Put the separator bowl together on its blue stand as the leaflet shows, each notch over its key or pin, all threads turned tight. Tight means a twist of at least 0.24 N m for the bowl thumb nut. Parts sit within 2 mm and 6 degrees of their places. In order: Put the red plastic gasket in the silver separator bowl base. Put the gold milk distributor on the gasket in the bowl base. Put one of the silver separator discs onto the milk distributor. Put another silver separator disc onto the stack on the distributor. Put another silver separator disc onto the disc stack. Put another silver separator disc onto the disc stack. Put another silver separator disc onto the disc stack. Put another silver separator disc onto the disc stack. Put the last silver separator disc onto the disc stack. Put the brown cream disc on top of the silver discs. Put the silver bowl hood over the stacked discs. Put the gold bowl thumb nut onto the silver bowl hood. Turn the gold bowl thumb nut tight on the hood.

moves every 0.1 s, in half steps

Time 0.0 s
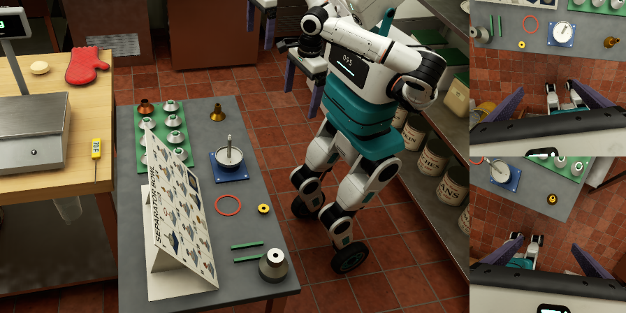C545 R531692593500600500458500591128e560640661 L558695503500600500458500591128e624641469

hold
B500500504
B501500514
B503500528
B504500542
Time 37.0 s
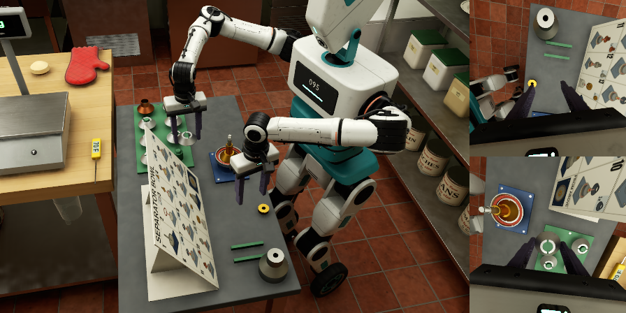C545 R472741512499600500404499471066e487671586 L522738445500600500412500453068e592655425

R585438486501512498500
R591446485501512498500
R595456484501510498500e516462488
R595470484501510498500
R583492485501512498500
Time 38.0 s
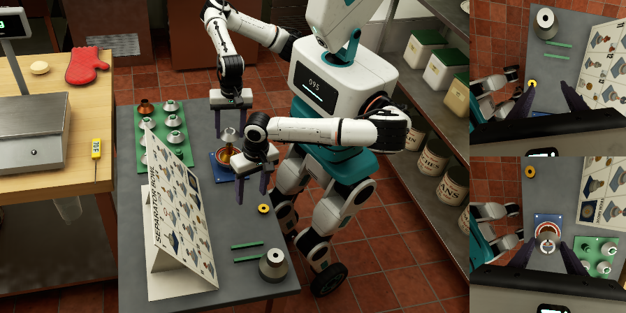C545 R506733507500600500400500492066e492661580 L522738445500600499412500453068e592655425

R500508500
R500504500
hold
hold
R500514500
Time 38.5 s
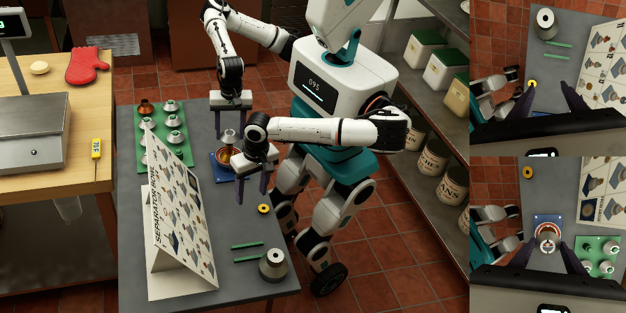C545 R506735507501600500400500494066e491661580 L522738445500600499412500453068e592655425

R500530500e499504496
R500534500
R500532500
R500534500
R500536500
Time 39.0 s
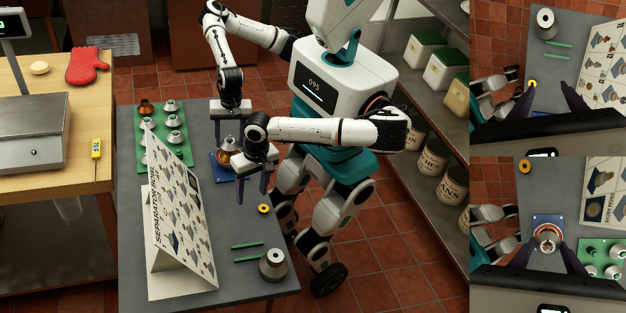C545 R506744507501600500400501494066e490664579 L522738445500600499412500453068e593655425

R500534500
R500532500
R500532500
R500530500
R500522500
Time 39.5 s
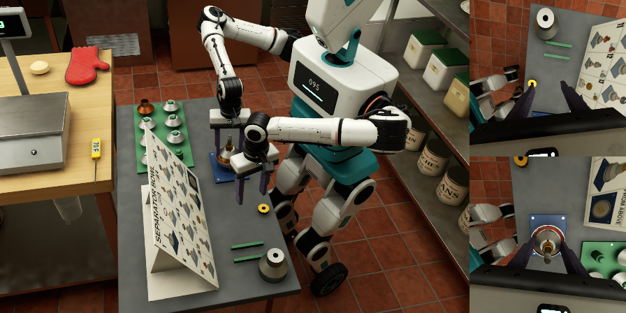C545 R506753507501600500400501494066e489669578 L522738445500600499412500453068e593655425

R500516500
R500512500
R500506500
R500502500
hold
hold
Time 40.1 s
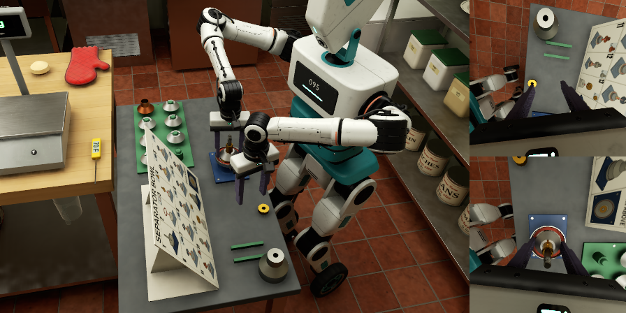C545 R506755507501600500400501494066e488670578 L522738445500600499412500453068e593655425

R500500500500502500518
hold
hold
hold
R500498500
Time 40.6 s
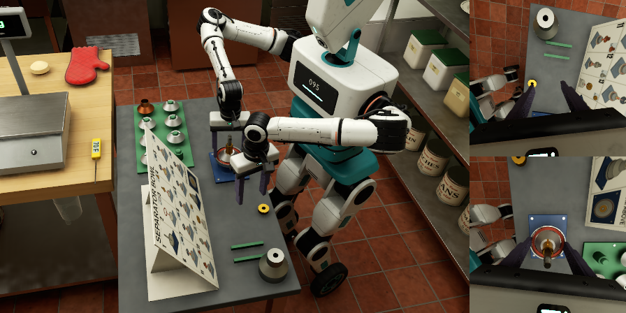C545 R506755507501600500400501495084e488670578 L522738445500600499412500453068e592655425

R500488500
R500474500e506482502
R500456500e509474505
R500438500500498500500e512468508
R498418499e514466510
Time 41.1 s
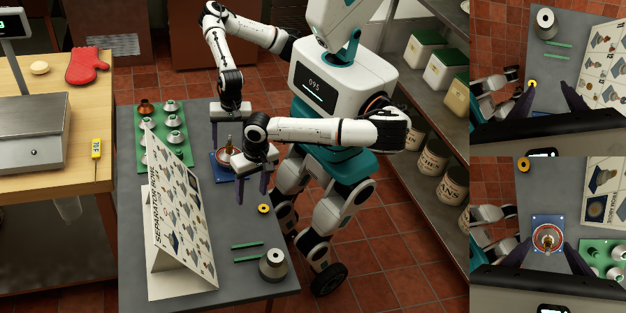C545 R506743507500600500400500494084e490665579 L522738445500600499412500453068e592655425

R493406502
R470420519
R442448538502498501500
R422480549
R413504553e494518554
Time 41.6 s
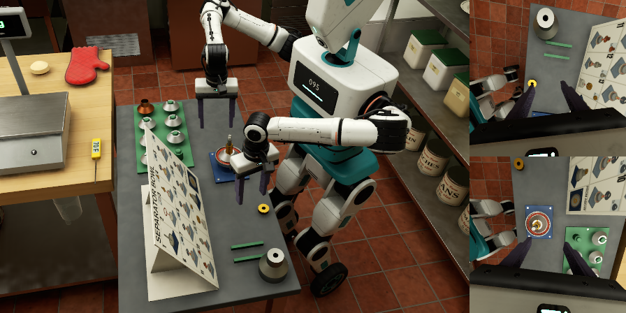C545 R492729515501600500400501493084e491662589 L522738445500600499412500453068e593655425

R413520555e495522550
R415528554e494526546
R416536552e493530540
R417542552e494530536
R420548549499498502500e496530530
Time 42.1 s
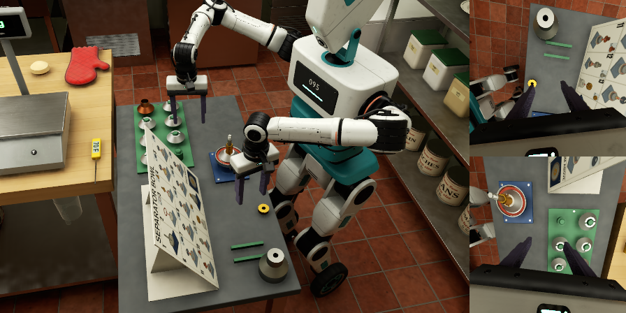C545 R469738530501600500400501493084e489669601 L522738445500600499412500453068e593655425

R427554547
R440552538
R458550526
R477542515
R490532506502498501500
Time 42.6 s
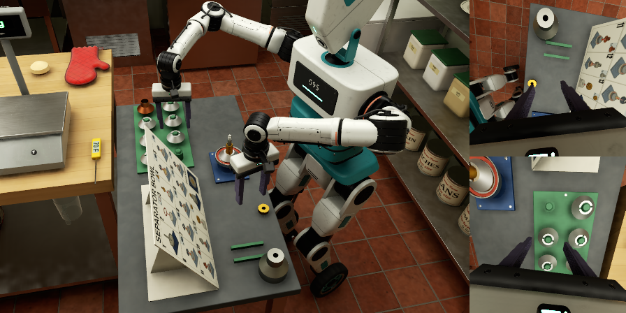C545 R456751537501600500400501492084e488677605 L522738445500600499412500453068e593655425

R498520501
R500514500
R500508500499500502500
hold
hold
hold
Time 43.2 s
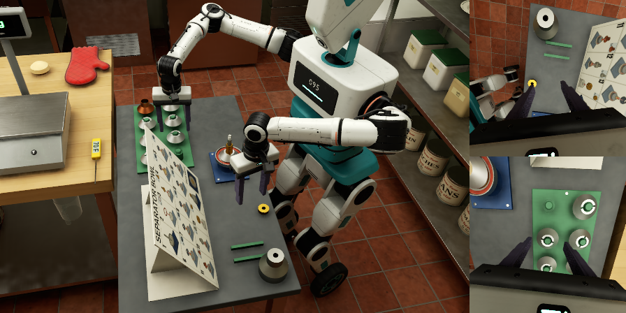C545 R456754537500600500400500492084e487678605 L522738445500600499412500453068e593655425

R501512498
R501524498
R502528501
R502528501e499502498
R500526500
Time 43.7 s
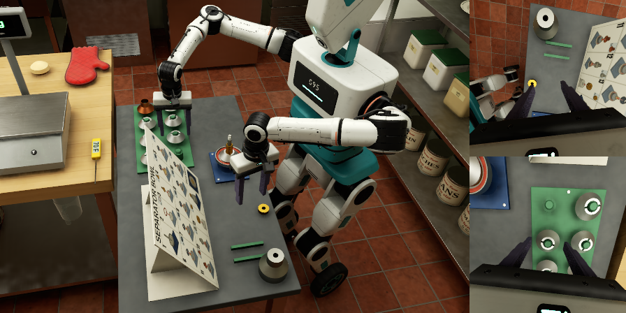C545 R456760537500600500400500492084e487680604 L522738445500600499412500453068e592655425

R500524500
R500520500
R500512500
hold
hold
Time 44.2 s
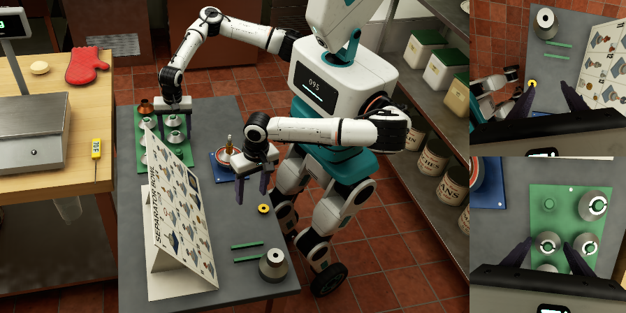C545 R456764537500600500400500492084e487681604 L522738445500600499412500453068e592655425

R500500500498500499460
R500500500498500499460
R500500500500500500460
hold
R500500500500500500460
